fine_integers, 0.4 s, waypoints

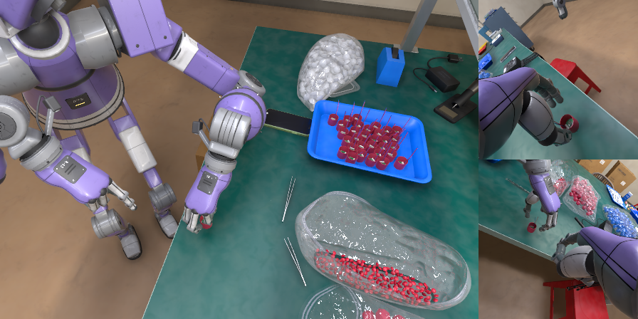R 368 -33 907, -9 -5 -99, 81 57 -10, 0, tips 33 78 95, 29 110 122, 5 40 64, -10 38 59. L 450 144 807, 0 0 -100, -50 87 0, 47, tips 15 -16 124, 24 -78 125, 7 -78 125, -10 -40 66. Camera 777 36 1453, -51 32 -80, 52 85 1
36795,-3342,90747,-14208,-27370,1336,0,3321,7789,9463,2888,11034,12173,509,4010,6365,-978,3766,5854,44956,14374,80693,8111,-30309,-4,4655,1458,-1628,12397,2381,-7756,12514,665,-7810,12520,-989,-4034,6556

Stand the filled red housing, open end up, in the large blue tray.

36823,-3301,90742,-14206,-27372,1357,0,3320,7784,9459,2882,11031,12175,508,4012,6356,-981,3768,5846,44940,14410,80232,8125,-30332,16,4679,1461,-1608,12397,2379,-7771,12515,662,-7814,12516,-987,-4033,6566
